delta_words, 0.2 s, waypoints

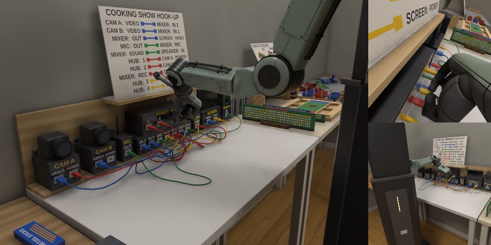R -21 322 1141, -29 94 19, 61 3 79, 0, tips 22 48 128, 24 71 131, 8 54 75, -13 52 67. Base. Camera 426, 0 27 96, 100 1 0

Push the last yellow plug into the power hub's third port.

R left 5 up 1 away 3 tipaway 0 open 1t504522486i505477485m500500500r500500500 B500500500
